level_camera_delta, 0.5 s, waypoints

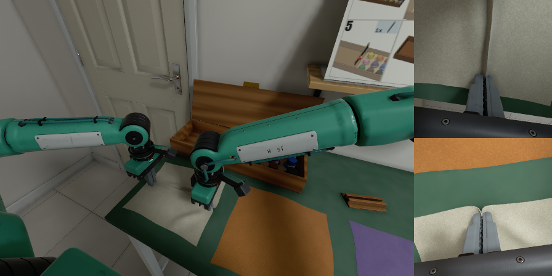R 5 448 281, 0 100 1, -41 1 -91, 2. L -186 448 367, 0 100 0, -41 0 -91, 2. Base. Head 22 36. Camera 462, 0 59 81, 100 0 0

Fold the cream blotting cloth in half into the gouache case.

R500485500500528500499 L500486500500529500502 B500500500 E496500
